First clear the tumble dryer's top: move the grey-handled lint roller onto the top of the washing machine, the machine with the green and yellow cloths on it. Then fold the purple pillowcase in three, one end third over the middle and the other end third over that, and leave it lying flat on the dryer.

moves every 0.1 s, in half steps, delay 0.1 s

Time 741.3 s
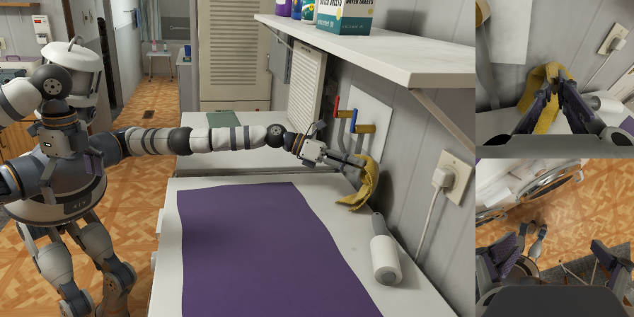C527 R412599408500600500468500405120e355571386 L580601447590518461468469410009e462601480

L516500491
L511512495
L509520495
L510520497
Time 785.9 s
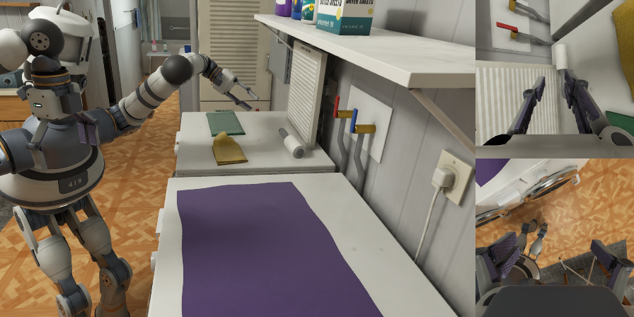C527 R412579409500600500468500405120e351547393 L512590550578554468443582499035e455554505

hold
L499502498499502502500
hold
hold
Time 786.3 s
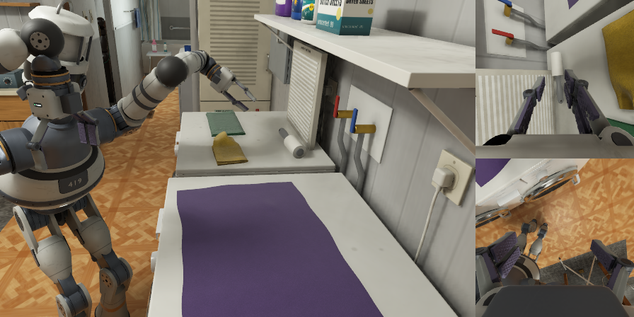C527 R412579409500600500468500405120e351547393 L510589545575557468439579499035e452553498

L499500498
L502502491499504502500
L504508480497510505500
L506512465496518507500
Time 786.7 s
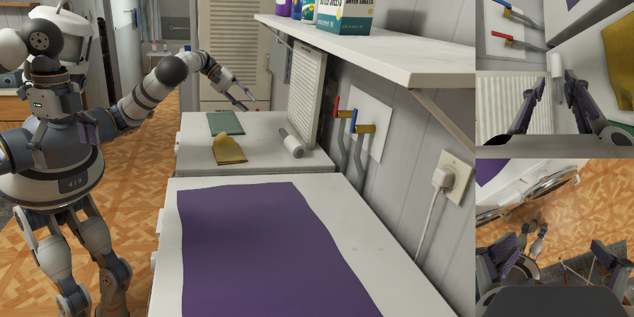C527 R412579409500600500468500405120e351547393 L510589544574558466438578499035e452553498

L508516450495526512500e495494506
L509520433492534515500e494490508
L507520417491540517500e494490508
L500518402491548519500e494490508
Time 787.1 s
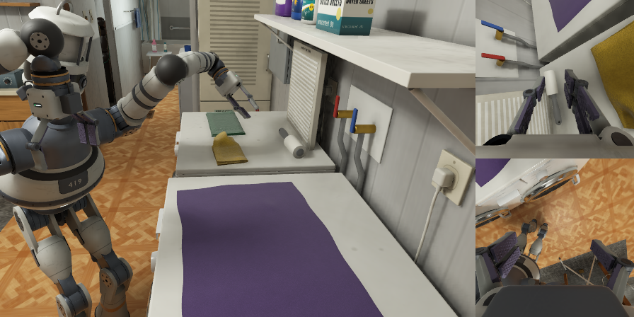C527 R412579409500600500468500405120e351547393 L512593533560562450432573509035e451552499

L490512390492556521500e492488509
L481506380492562521500e493488511
L469500376492568521500e491486513
L457496377492570521500e494488514
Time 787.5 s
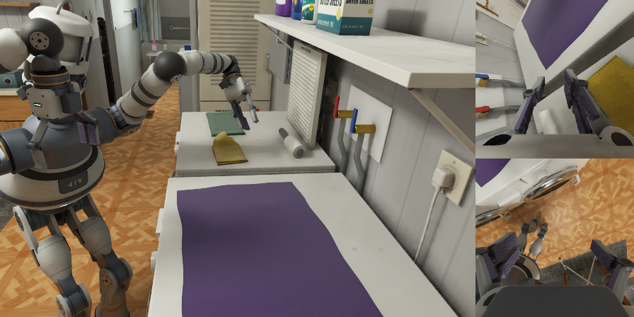C527 R412579409500600500468500405120e351547393 L509595510526566429430564533035e450550501

L445494385492570523500e497488518
L436498398493566527500e502492520
L429508415493560533500e509498524
L426520434495552539500e517506528
